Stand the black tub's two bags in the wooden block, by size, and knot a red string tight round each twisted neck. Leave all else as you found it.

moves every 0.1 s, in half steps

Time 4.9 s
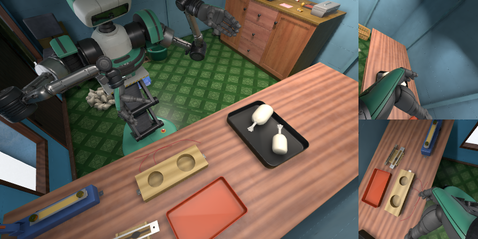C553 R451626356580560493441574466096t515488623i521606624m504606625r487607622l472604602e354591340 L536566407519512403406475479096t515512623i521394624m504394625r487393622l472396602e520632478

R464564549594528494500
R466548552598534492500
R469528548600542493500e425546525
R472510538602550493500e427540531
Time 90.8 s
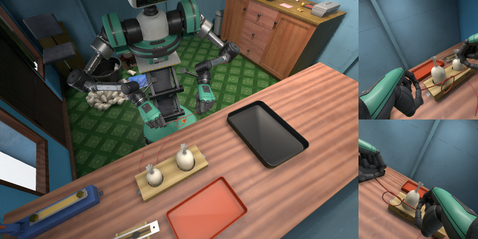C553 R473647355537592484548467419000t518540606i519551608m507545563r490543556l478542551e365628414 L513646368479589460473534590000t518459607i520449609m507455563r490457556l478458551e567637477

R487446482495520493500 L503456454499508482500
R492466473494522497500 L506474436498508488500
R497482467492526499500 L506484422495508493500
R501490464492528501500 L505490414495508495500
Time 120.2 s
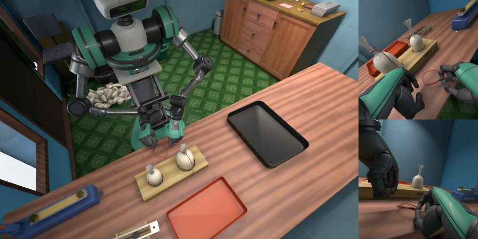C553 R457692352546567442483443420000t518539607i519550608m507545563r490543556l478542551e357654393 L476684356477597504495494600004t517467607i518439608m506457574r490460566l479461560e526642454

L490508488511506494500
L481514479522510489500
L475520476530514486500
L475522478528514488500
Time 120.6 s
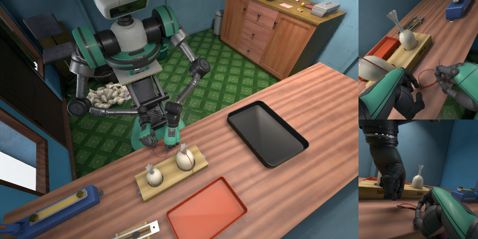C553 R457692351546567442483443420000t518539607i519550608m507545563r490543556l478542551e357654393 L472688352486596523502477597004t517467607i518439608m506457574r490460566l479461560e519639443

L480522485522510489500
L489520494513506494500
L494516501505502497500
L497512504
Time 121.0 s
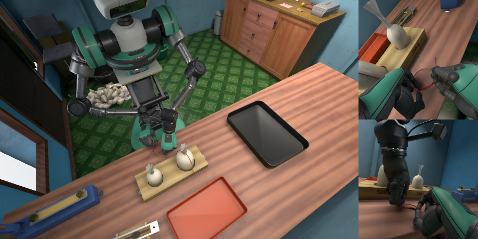C553 R457692352546567442483443420000t518539607i519550608m507545563r490543556l478542551e357654393 L470692351491595531504469595004t517467607i518439608m506457574r490460566l479461560e513637436

L497508504500500500500
hold
hold
hold
Lt500495500i501506500
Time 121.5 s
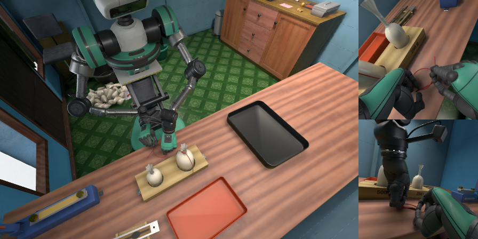C553 R457692352546567442483443420000t518539607i519550608m507545563r490543556l478542551e357654393 L470692352491595531504469595004t518467607i518439608m506457574r490460566l479461560e513638437

hold
Li501506500
Li501506499
Li500504499
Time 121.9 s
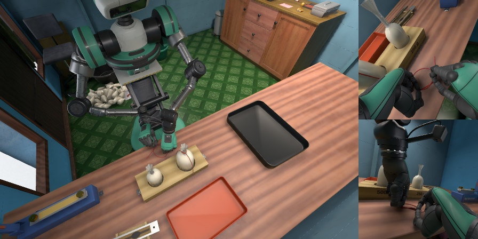C553 R457692352546567442483443420000t518539607i519550608m507545563r490543556l478542551e357654393 L470692352491595531504469595000t518462607i519448608m506457574r490460566l479461560e513638437

Lt500499500
Lt500496500i501504499
Lt500495500
hold
Lt500498498i500502498
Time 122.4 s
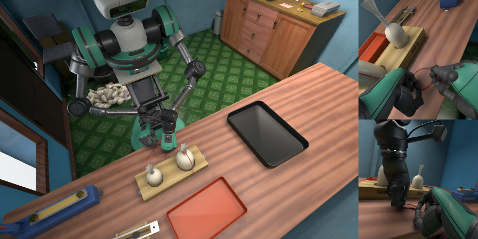C553 R457692352546567442483443420000t518539607i519550608m507545563r490543556l478542551e357654393 L470692352491595531504469595000t518460608i520449609m506457574r490460566l479461560e513638437

Lt500495496i500505496m500500499r500500499l500500499
Lt501492495i501508495m500500497r500500497l500500497
Lt501490494i502509494l501500497
Lm500500497r500500497
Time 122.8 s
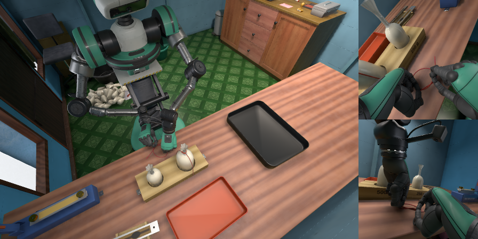C553 R457692352546567442483443420000t518539607i519550608m507545563r490543556l478542551e357654393 L470692352491595531504469595000t518460607i519449608m506457571r490460563l479461557e513638437

Lm500500497r500500497l501499498
L500498500495498503500m500500497l501500498
L500494502491492509500m500500497r500500497l500500498
L502492502482484513500m500500497l500500498
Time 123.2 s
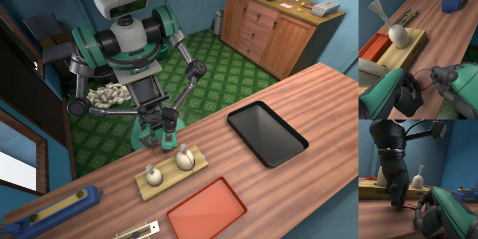C553 R457692351546567442483443420000t518539607i519550608m507545563r490543556l478542551e357654393 L470692351486595526502474597000t518460607i519449608m507456567r490460560l479460554e514639438

L501490504475476520500m500500497r500499497l500500498
L499488506474474522500m500500497l500499498e530526555
L499490506479480519500r500499498l500499498e523520546
L500494502486488512500m500499498
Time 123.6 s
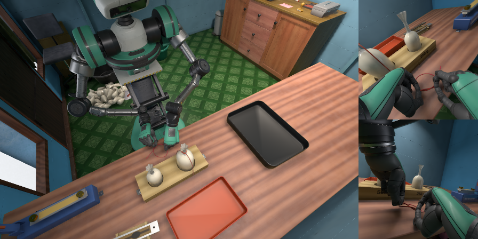C553 R457692352546567442483443420000t518539607i519550608m507545563r490543556l478542551e357654393 L469690352470595506489490599000t518460607i519449608m507456564r490459557l479459552e520644448

L500498500493494507500r499499499l500499499
Lm500499499
Lr500499499
Lr500498499
Rt501507496i502493495r500500501l500499501
Rt500502498i500500497m500498503r501498503l501498504
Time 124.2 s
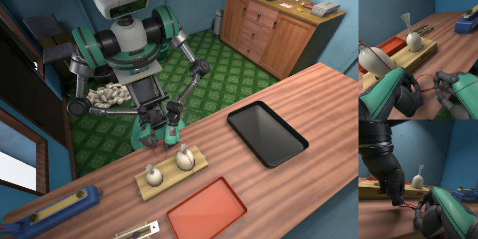C553 R457692352546567442483443420000t518539607i519550608m507545563r490543556l478541551e357654393 L469689351468595504487492599000t518460607i519449608m507455563r490457556l478458551e520645450

Rt500496499i499508499m499500506r500498505l501498506
Rt500494500i499510500m499499507r500498508l501498507
Ri499509501
Ri500504501m500500502r500500504
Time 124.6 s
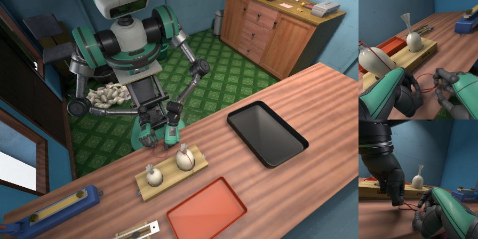C553 R457692351546567442483443420002t518535606i518561608m506543570r490540565l479539559e357654393 L469689351468595504487492599000t518460607i519449608m507455563r490457556l478458551e520645450

Ri500501500m500500502r500500502l500500501
Rt499497501m500500502
R496498499500496500500m500500502
R490496499500486500500t499496502m500500502
R482490495498472502500m500500502
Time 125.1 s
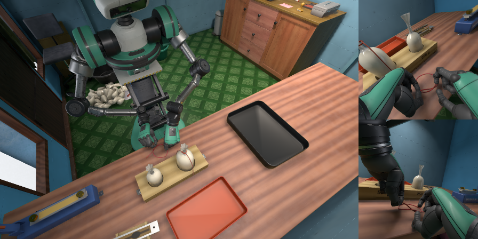C553 R456692351548567444487443419004t518533606i518561608m506543573r490540566l478539559e354652393 L469689351468595504487491599000t518460607i519449608m507455563r490457556l478458551e520645450

R475484490495454503500
R474482486497442504500t500501500
R478486485499434504500t500502499
R484490483501434504500
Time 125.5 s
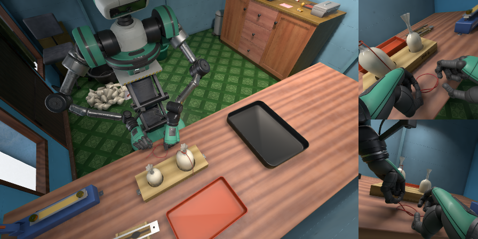C553 R452689350564568465519441422005t517532607i518561608m506543574r490540566l478539559e339637388 L469689351468595504487492599000t518460607i519449608m507455563r490457556l478458551e520645450

R489490482501436504500
R492492483501440504500e479454489
R492496487503450505500e494462483
R494498487503460507500e506464475 L500500502
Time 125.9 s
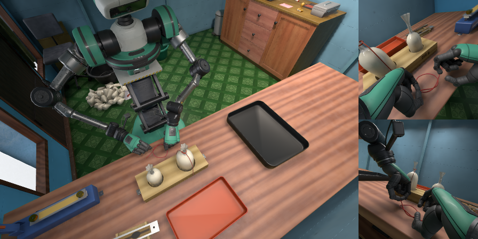C553 R451687348571570494552443436004t517533606i518561608m506543574r490540566l478539559e334626386 L469689351468595504487492599000t518460607i519449608m507455563r490457556l478458551e520645450

R496496489501464506500e515460466
R496496487502470512500e520452463 L501502504496496499500
R494496485504476525500 L505502507490490500500
R495496481504492539500 L508504513483484504500
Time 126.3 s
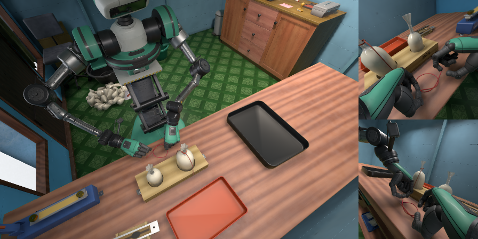C553 R449688346562577510570450449004t517533606i518561608m506543574r490540566l478539559e338617378 L470690352468595500484495599000t518460607i519449608m507455563r490457556l478458551e521646453

R493496477504510551500 L511508518479478505500
R493496479502522557500 L513508520475476504500
R495498479501524559500e521484483 L511508520473476504500
R496500483501520551500e528484478 L508508517477480503500
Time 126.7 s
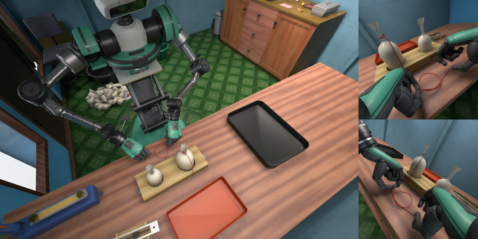C553 R446688341529595507577481439004t517533606i518561608m506543574r490540566l478539559e340611375 L472691355466592478468511594000t518460607i519449608m507455563r490457556l478458551e521652464

R498498488499514534500 L506504511486486502500
R499502494499508520500 L503504507492492501500
R499500496500504510500
hold
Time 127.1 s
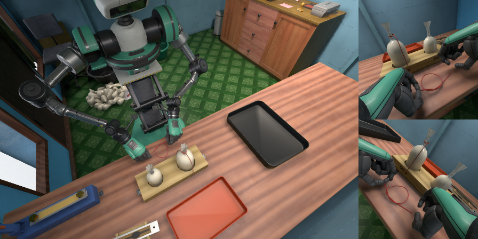C553 R445688339512599506575494434004t517533606i518561608m506543574r490540566l478539559e345609372 L473692356467589469462517591000t518460607i519449608m507455563r490457556l478458551e520655469

hold
hold
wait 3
R505508505498498502500
R511518510497496504500
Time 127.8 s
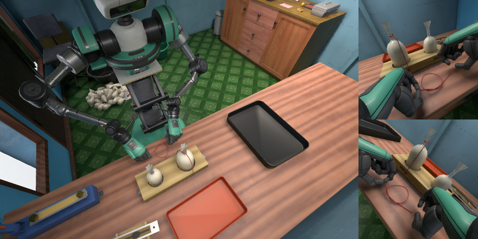C553 R445689339512599505575495434004t517533606i518561608m506543574r490540566l478539559e345610372 L473692356468589469462517591000t518460607i519449608m507455563r490457556l478458551e520655469

R514530512497496504500
R514536512498494502500
R509532509498496502500
R503524505498498502500
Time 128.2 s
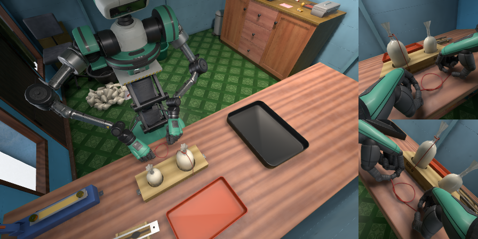C553 R448696341509599504577495437004t517533606i518561608m506543574r490540566l478539559e349613371 L473692356468589469462517591000t518460607i519449608m507455563r490457556l478458551e520655469

R502514502
R500510502
hold
hold
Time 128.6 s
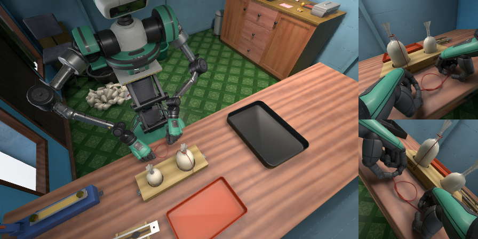C553 R448697341509600503578495437003t517534605i518561608m506543574r490540566l478539559e349614371 L473692356468589469462517591000t518460607i519449608m507455563r490457556l478458551e520655469

hold
R500504500t500503501i500495500
R500502500
Ri500495500
Rt501502501i501495500
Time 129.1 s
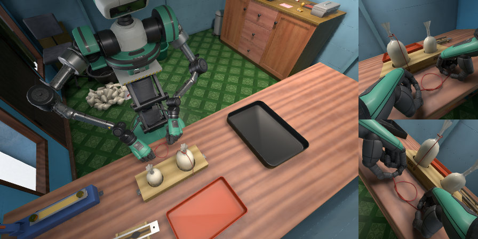C553 R448697341509600503578495437000t517537606i519556608m506543574r490540566l478539559e349614370 L473692356468589469462517591000t518460607i519449608m507455563r490457556l478458551e520655469

Ri501495500
Rt501502501i501496500
Rt500502500i500495499
Rt500504500i500495499
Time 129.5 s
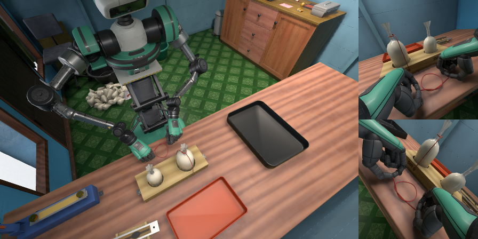C553 R448697341509600503578495437000t517538606i519551608m506543574r490540566l478539559e349614370 L473692356468589469462517591000t518460607i519449608m507455563r490457556l478458551e520655469

hold
Rt500504500
Rt501502499i501497498
R498500500t501505497i502494496m500500498r500500498l501500498
R498496500t501508495i502492494m500500497r500500497 L502498500500500502500
R498490498i500491494m500500497r500500497l501501497 L500496500497498504500
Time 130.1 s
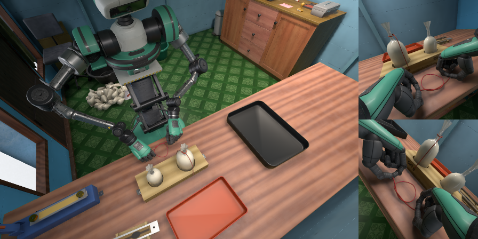C553 R448697341509600503578495437000t519539607i522550608m506543572r490540564l479539558e349614371 L473692356467589469462517591000t518460607i519449608m507455563r490457556l478458551e520655469

R496484497498502498500m500500497r500500497 L500490500495496507500
R492484497497504495500m500500497r500500497l501500498 L498484502492494513500
R488488496497506495500m500500497r500500497l500500498 L500478502491494519500
R489490494497506495500m500500497r500500497l500500498 L500472500489492523500
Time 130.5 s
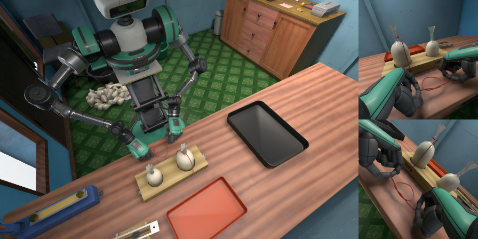C553 R447694341512599501576492435000t518539607i521550608m506543568r490540561l479540555e346613372 L473689356461584464457518588000t518460607i519449608m507455563r490457556l478458551e520656472

R489490494495508495500m500500497l500500498 L500470500487492522500
R487490494495508495500m500500497r500501497l500501498 L498470500487492520500
R485484492497506493500m500500497l500501498 L496466499489492517500e496506514
R482468487497504491500m500501498 L492460499493494507500e498502500
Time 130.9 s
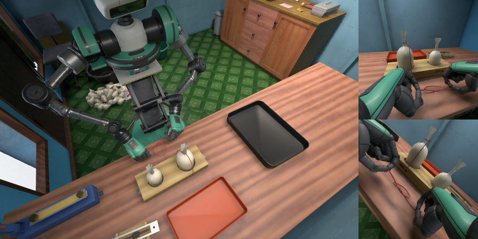C553 R444692339515599497572487432000t518539607i521550608m506543565r490541558l478540552e343613374 L472682356451574454449518584000t518460607i519449608m507455563r490457556l478458551e518658476

R481450481498504490500r500501499l500501499 L493450495497496495500
R479434477498504488500m500501499l500501499 L491444493502496484500
R478424472498502486500r500501499 L487440492506498475500
R476420472498502486500r499501499 L485438492506498471500
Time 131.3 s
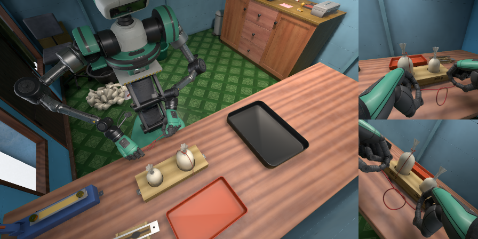C553 R440679334524597495569480430000t518539607i521550608m506545563r490542557l478542551e335608378 L471671355460579453449523583000t518460607i519449608m507455563r490457556l478458551e518657471

R474418470498502486500r499501499 L487436492504498470500
R476418472498502486500r500501499 L487438492506498471500e497478441
R476418472498502486500 L487438490506500471500
R478422468498500486500r500501500 L486442486506498473500
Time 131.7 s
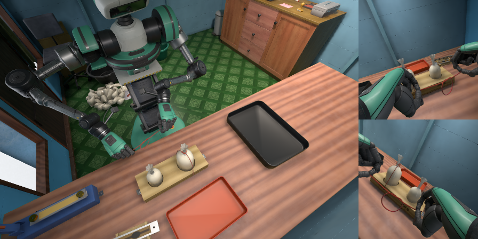C553 R435661328534594493565471429000t518539607i521550608m506545563r490543556l478542551e328603383 L468658353478587456453530583000t518460607i519449608m507455563r490457556l478458551e517653459

R481430463498500488500 L486448484506494475500
R489446450496498489500 L484458473503490478500
R499464437495496491500e515490484 L481470463500484484500
R507480424495494495500 L479482450500478490500
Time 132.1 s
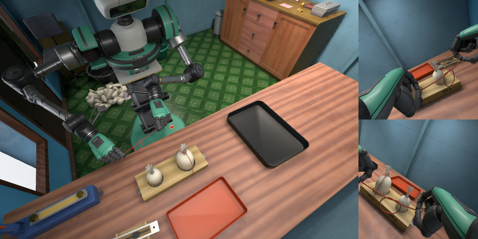C553 R433650318541591491563464431000t518539607i521550608m506545563r490543556l478542551e328601384 L466649347495590457452536580000t518460607i519449608m507455563r490457556l478458551e511648446

R511488415494494497500 L478490444499476492500
R513494413494494499500 L478494442497474491500e442472441
R513494413492494499500 L478494442497474493500e448460440
R512494419492494497500 L480494444497476495500e456450443
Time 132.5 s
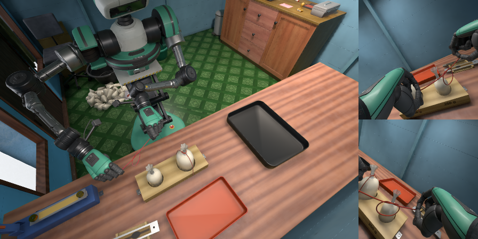C553 R436648299543590490566461436000t518539607i521550608m506545563r490543556l478542551e337602376 L461647335508590457440539570000t518460607i519449608m507455563r490457556l478458551e499642433

R511496429494494497500 L481494451497478495500e461448450
R509496451494496499500 L487494468497484495500e471460465
R506498471496498499500 L493496481498490498500e483472479
R502496486 L497496491e494480489
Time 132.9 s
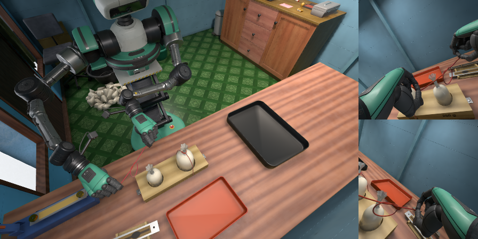C553 R438647288545589489568458440000t518539607i521550608m506545563r490543556l478542551e346605371 L459646327516589457433542562000t518460607i519449608m507455563r490457556l478458551e492633425

R501498496498500500500 L498498498500498500500e503486492
Le507488495
R500500498 L502502500
Le509488497
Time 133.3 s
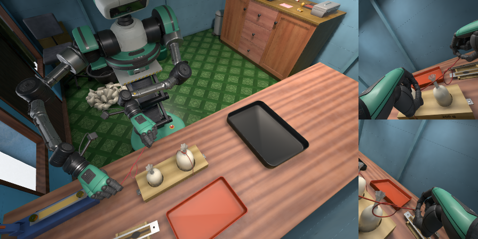C553 R438647287545588488568457440000t518539607i521550608m506545563r490543556l478542551e346606370 L459646327516589457433542561000t518460607i519449608m507455563r490457556l478458551e493631424

hold
R500500502
hold
hold
hold
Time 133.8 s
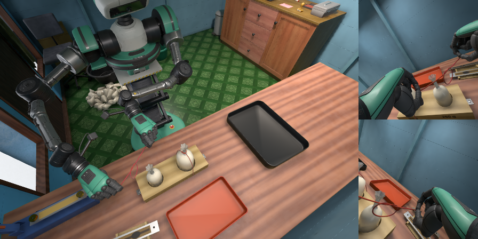C553 R438647287545589488568457440000t518539607i521550608m506545563r490543556l478542551e346606370 L459646327516589457433542561000t518460607i519449608m507455563r490457556l478458551e493630423

R508500503 L508500503e512492498
R517500509 L517500509e526488502
R530502515 L528500514e538488506
R538500518 L536502517e541496512
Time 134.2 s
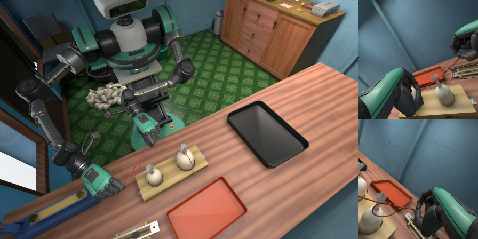C553 R441647288545588488568457440000t518539607i521550608m506545563r490543556l478542551e347605370 L462647328516589457433542561000t518460607i519449608m507455563r490457556l478458551e498628424

R540504516 L540504516e540502516
R541502512 L541504512
R540504502 L540504500
R540502490 L540504490
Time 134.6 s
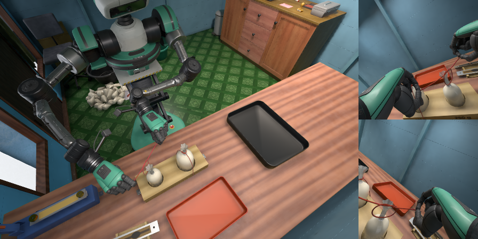C553 R450648290545589488568457440000t518539607i521550608m506545563r490543556l478542551e351604368 L470647330516589457433542561000t518460607i519449608m507455563r490457556l478458551e506629427

R539504484 L539504484
R537508483 L537508483
R526518486 L528516488
R516528490 L517528492
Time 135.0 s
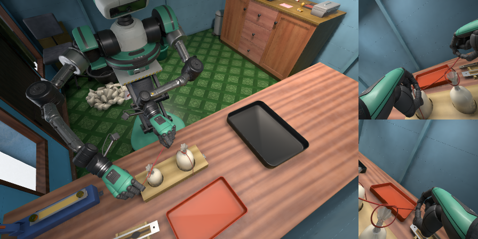C553 R457650287545589488568458440000t518539607i521550608m506545563r490543556l478542551e360607365 L478650327516589457433542561000t518460607i519449608m507455563r490457556l478458551e508629428

R505538495 L509536497
R503540496 L504540501
R500532498 L502534502e501508504
R500522500 L502524502
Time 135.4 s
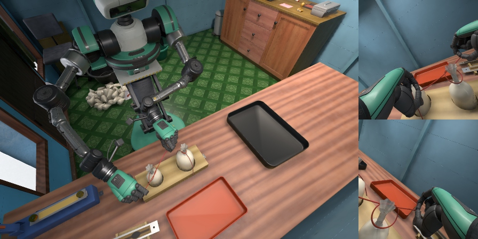C553 R458658286545589488568458440000t518539607i521550608m506545563r490543556l478542551e362611365 L479657327516589457433542561000t518460607i519449608m507455563r490457556l478458551e508631430

R498512500
R500504500 L500502500
hold
hold
L500500502
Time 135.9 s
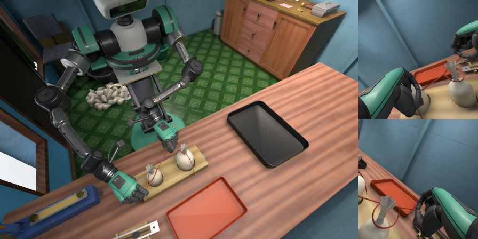C553 R458659286545588488568457440000t518539607i521550608m506545563r490543556l478542551e363612365 L479659327516589457433542561000t518460607i519449608m507455563r490457556l478458551e508632430

R496500497t501513492i501487490 L501502506t502486491i503513491m500500501r500500501
R491504493t502519487i503483485 L502504512t503480486i504517486
R486508486i503482485 L503508521i504518486
R483512481 L504512525t503480486m500500499r500500499
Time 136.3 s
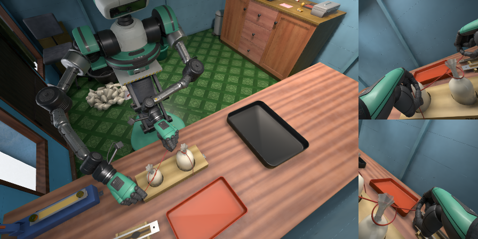C553 R456660284545589488568457440000t517539606i519550608m506545563r490543556l478542551e363614365 L480660329516589457433542561000t518460607i519450608m507455564r490457557l478458551e510633432

R479510479500500502500t503519487e508504499 L504510525500498498500
R479508477497502504500 L501506522503498496500
R478500474495502503500 L497504518505498497500
R478502474495502503500 L498502514505498497500
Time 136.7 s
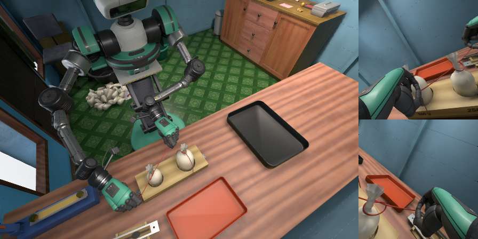C553 R452662279543589486568458440000t517539606i519550608m506545563r490543556l478542551e365615365 L480662334518589458433542561000t518460607i519450608m507455563r490457556l478459551e512634434

R480500475495504505500 L496500512505498495500
R483500477495504505500 L497500510505496495500
R485498482495502503500 L499498508505496497500
R488500486496502501500 L501498506
